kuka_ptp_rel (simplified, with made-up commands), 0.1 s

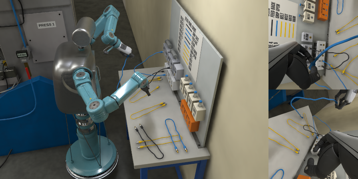R joints 101 80 -79 115 115 -62 -66, 455 -291 259, 47 0 -88, 0 100 0, 11, tips 17 28 107, 17 66 108, 7 43 74. L joints 138 14 -92 125 86 -95 68, 375 48 325, 24 48 -84, -88 48 2, 0, tips 17 -36 105, 19 -57 107, 7 -45 63. Torso joints 318. Base. Camera 207 -1519 1245, 10 79 -61, 99 -14 -2

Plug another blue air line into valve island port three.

R: PTP_REL {A1 -0.13, A2 -0.07, A3 -0.08, A4 -0.12, A5 -0.03, A6 0.10, A7 -0.12}
R: GRIP(11.5)
L: PTP_REL {A1 -1.72, A2 2.76, A3 2.64, A4 -1.07, A5 -0.39, A6 2.96, A7 -8.44}
L: GRIP(0.0)
